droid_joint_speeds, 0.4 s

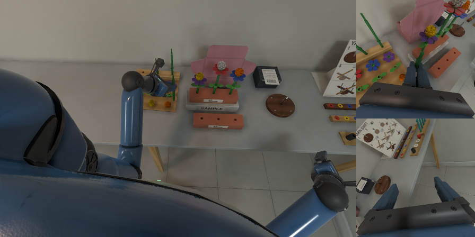R joints 30 -15 128 0 -58 -158, 454 -431 962, 71 -41 -57, -65 -70 -30, 94. L joints 18 3 125 31 -90 145, 538 242 1013, 66 -33 -67, -46 -89 -1, 8. Torso joints 695. Base. Camera 91 26 1604, 45 19 -87, 39 -92 0

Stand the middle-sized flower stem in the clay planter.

[0.00, 0.00, 0.00, 0.00, 0.00, 0.00, 0.00, -0.54, -0.22, 0.19, -0.09, 0.09, 0.08, 1.00, 0.000, 0.000, 0.000, 0.000]
